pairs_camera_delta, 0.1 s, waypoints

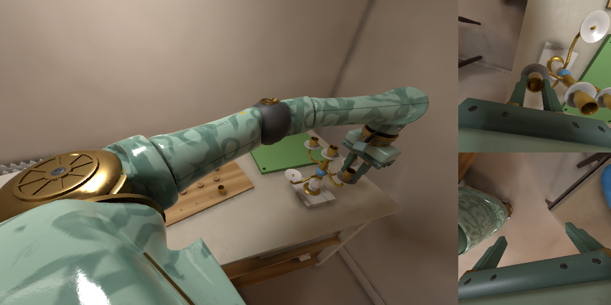R 441 621 228, 0 75 66, 97 17 -19, 110. L 367 59 502, 0 76 66, -34 -62 71, 28. Base. Head 50 41. Camera 1390, 0 -75 -66

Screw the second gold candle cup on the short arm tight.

R: position x=-1 y=-1 z=+0 rotation rx=+0.0 ry=+0.6 rz=+0.1 | L: position x=-2 y=-1 z=+2 rotation rx=-0.2 ry=+30.1 rz=+26.3 grip=-10 | base forward=+0 left=+0 turn_left=+0.0 | head pan=-0.2 tilt=+0.0
